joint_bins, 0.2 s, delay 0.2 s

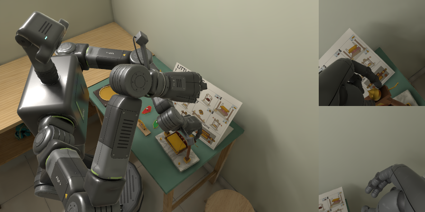R joints 125 57 -71 105 -91 82 -105, 440 -201 633, 29 50 -82, 95 -22 20, 22, tips 15 28 125, 24 65 126, 7 65 125, -10 40 66, -22 39 60. L joints 92 -14 -95 67 -124 96 -76, 507 -136 249, 3 2 -100, -91 -42 -4, 4, tips 1 -33 124, 29 -60 126, 7 -45 70, -10 -42 61, -22 -41 56. Torso joints 353. Base. Camera 297 -648 1110, 9 63 -77, 99 -13 0

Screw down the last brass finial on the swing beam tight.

128 128 128 128 128 128 128 58 128 128 128 128 128 128 128 128 128 128 128 128 128 128 128 128 128 128 128 128 128 128 24 130 124 127 127 132 127 128 128 128 128 128 128 128 128 128 128 128 128 128
